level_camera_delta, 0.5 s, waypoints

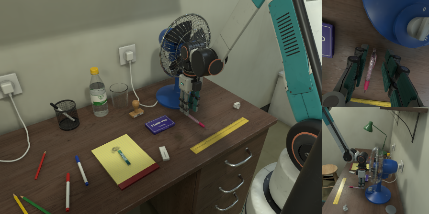R 122 609 866, 1 100 0, 82 -1 57, 36. Camera 651, 0 57 82, 100 0 0

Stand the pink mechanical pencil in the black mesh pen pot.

R498520498500499500495
